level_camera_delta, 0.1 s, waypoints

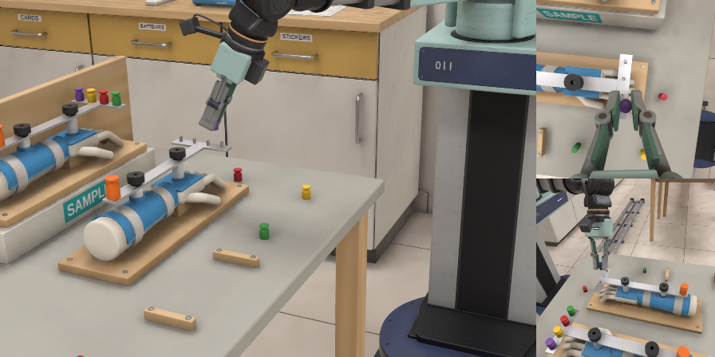R -101 388 1256, -41 90 13, 30 0 95, 14. Camera 516, -1 37 93, 100 2 0

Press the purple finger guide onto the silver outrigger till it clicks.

R442508520500515500486
